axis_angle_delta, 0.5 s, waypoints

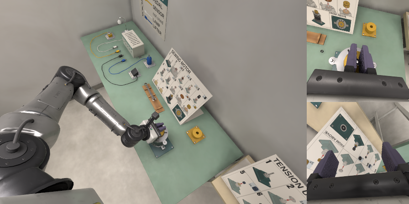R 327 -511 1109, 18 1 -98, -71 69 -13, 94. L 397 183 1057, 80 -22 -56, -26 -96 0, 9. Base. Head 45 61. Camera 207 46 1731, 34 34 -87, 71 -71 0

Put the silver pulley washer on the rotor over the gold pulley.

right position: -0.1 0.0 0.0; rotation: -0.25 0.97 0.01 0.1
left position: -0.1 0.0 0.1; rotation: 0.71 0.71 0.00 0.5; gripper: 2.9
base: 0.0 0.0 0.0
